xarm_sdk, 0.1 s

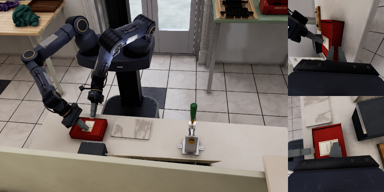R 601 -32 821, 5 58 -82, 100 -9 0, 0. L 494 -31 802, 85 0 -53, -53 1 -85, 13. Base. Camera 1373 472 1835, -70 -17 -69, -16 98 -7
right.set_servo_cartesian([601.4, -31.7, 820.9, -179.8, -35.3, 84.9])
right.set_gripper_position(0)
left.set_servo_cartesian([493.7, -31.4, 802.0, -122.1, 0.4, -90.1])
left.set_gripper_position(102)
base.move(0.0, 0.0, 0.0)

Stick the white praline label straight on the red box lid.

right.set_servo_cartesian([595.4, -32.4, 819.0, -179.9, -35.1, 84.9])
left.set_servo_cartesian([498.2, -31.3, 790.2, -122.1, 0.4, -90.0])
base.move(0.0, -0.1, 0.0)
